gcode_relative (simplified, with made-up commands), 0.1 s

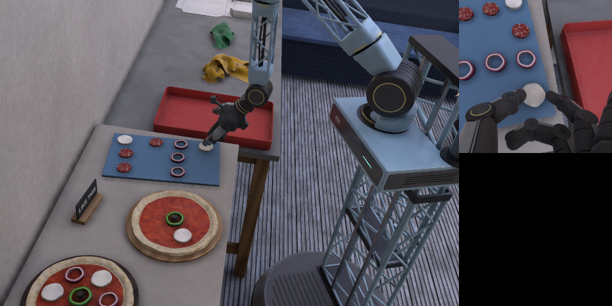R 493 -344 63, 48 -25 -84, -47 -88 0, 34, tips 0 -29 176, 30 128 154, 0 28 178, -30 -25 119. Camera 908 1061 1162, -26 -74 -62, -96 24 12

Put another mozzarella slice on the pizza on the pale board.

G91 G1 X0.9 Y0.1 Z-4.0 A0.0 B0.0 C0.0 S34.5
